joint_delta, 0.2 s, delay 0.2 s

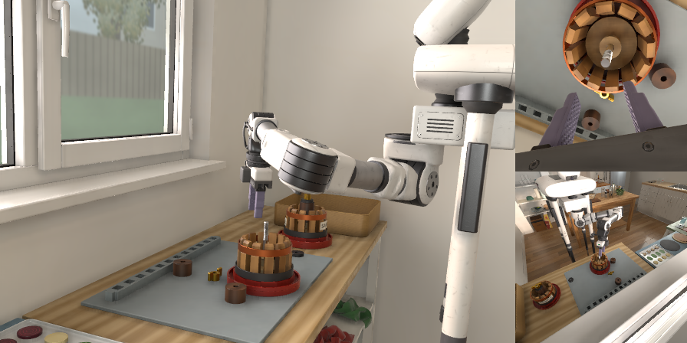R joints -69 97 75 127 76 90 83, 621 7 212, 7 -10 -99, -59 80 -12, 51. Torso joints 666. Base. Camera 147 1206 494, 36 -92 -14, -93 -37 5

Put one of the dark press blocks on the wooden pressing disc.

R390486554479542525535525 B500500500
